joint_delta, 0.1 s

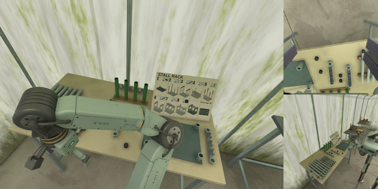R joints 10 120 -42 112 -39 114 -52, 349 236 297, 0 0 -100, 0 100 0, 120. Torso joints 570. Base. Camera 250 -15 781, 69 21 -70, 37 -93 9

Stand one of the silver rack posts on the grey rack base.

R500500500500500500500501 B500539465
